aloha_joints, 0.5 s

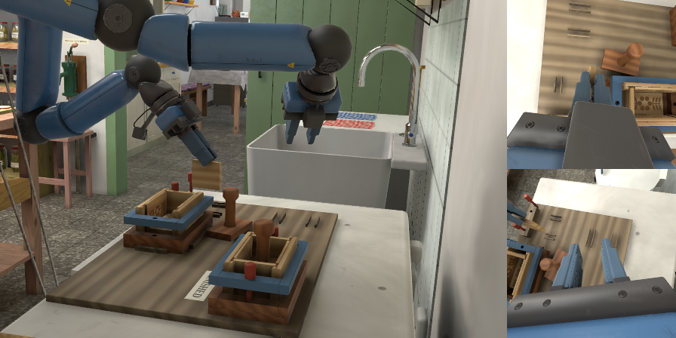R joints -16 65 26 43 -95 86, 658 111 208, -26 63 -74, 92 38 0, 30. L joints -8 -15 137 -1 -78 2, 458 165 137, 68 -8 -73, -11 -99 0, 8. Torso joints 712. Base. Camera 825 -974 397, -22 95 -23, 97 24 4
[-0.146, -0.269, 2.387, -0.023, -1.370, 0.029, 0.09, -0.287, 1.134, 0.448, 0.742, -1.650, 1.501, 0.32, 0.712, 0.000, 0.000, 0.000]

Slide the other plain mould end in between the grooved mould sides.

[-0.661, -0.097, 2.364, -0.407, -1.615, 0.468, 0.00, -0.287, 1.133, 0.451, 0.742, -1.652, 1.502, 0.32, 0.712, 0.000, 0.000, 0.000]
